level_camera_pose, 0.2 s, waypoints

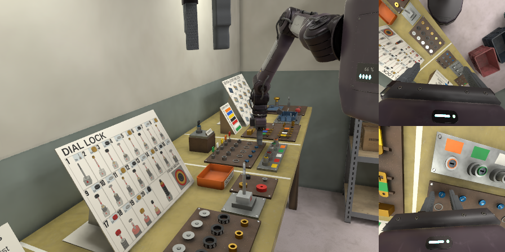R 307 453 1263, 0 100 0, -14 0 -99, 36. L 24 -4 448, 0 100 0, 31 0 -95, 110. Base. Camera 471, -2 27 96, 100 6 0
R577613566500600500486500401036 L506499362500600500531500405110 B500500500

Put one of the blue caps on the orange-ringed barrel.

R577613566500600501485501401000
